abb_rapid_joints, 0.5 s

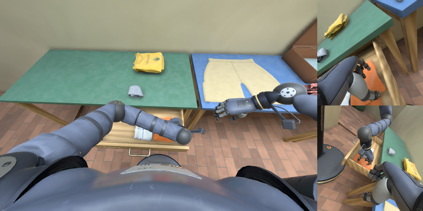R joints 82 90 -97 121 -64 58 114, 351 -305 932, 0 -1 -100, 9 100 -1, 44, tips 14 18 124, 21 76 125, 4 76 125, -13 77 122, -28 79 109. L joints 53 -1 -107 97 18 -98 117, 359 -94 745, 0 0 -100, -99 -17 0, 43, tips 15 -6 125, 16 -85 125, 6 -43 75, -10 -40 66, -21 -39 59. Torso joints 704. Base. Head 3 58. Camera 119 3 1401, 53 3 -85, 5 -100 0
T_ROB_R: MoveAbsJ [82.1,89.6,-97.1,121.2,-64.0,57.7,113.9], vmax, fine, tool0;
T_ROB_R: g_MoveTo 43.6;
T_ROB_R: Set_thumb [14.4,17.7,124.4];
T_ROB_R: Set_index [21.4,76.3,125.4];
T_ROB_R: Set_middle [3.5,76.3,125.2];
T_ROB_R: Set_ring [-12.7,76.9,121.8];
T_ROB_R: Set_little [-27.6,78.8,109.1];
T_ROB_L: MoveAbsJ [52.8,-1.1,-107.4,97.0,17.8,-98.2,117.2], vmax, fine, tool0;
T_ROB_L: g_MoveTo 43.0;
T_ROB_L: Set_thumb [15.3,-6.3,124.5];
T_ROB_L: Set_index [15.7,-85.3,125.4];
T_ROB_L: Set_middle [5.9,-43.3,74.6];
T_ROB_L: Set_ring [-9.6,-40.3,66.3];
T_ROB_L: Set_little [-21.1,-39.3,59.3];
Set_torso [704.2];
Set_base [0.0,0.0,0.0];
Set_head [3.0,58.1];

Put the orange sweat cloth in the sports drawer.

T_ROB_R: g_MoveTo 43.9;
T_ROB_R: Set_thumb [14.5,17.4,124.4];
T_ROB_R: Set_index [21.4,76.4,125.4];
T_ROB_R: Set_ring [-12.7,77.1,121.8];
T_ROB_R: Set_little [-27.6,78.9,109.1];
T_ROB_L: MoveAbsJ [48.0,-1.6,-106.3,91.4,13.4,-96.5,116.4], vmax, fine, tool0;
T_ROB_L: g_MoveTo 24.3;
T_ROB_L: Set_thumb [15.3,-19.4,124.6];
T_ROB_L: Set_index [15.7,-75.3,125.3];
T_ROB_L: Set_middle [5.9,-43.2,74.5];
T_ROB_L: Set_ring [-9.7,-40.3,66.2];
T_ROB_L: Set_little [-20.9,-39.4,59.3];
Set_base [-0.1,0.0,0.0];
Set_head [2.8,58.1];
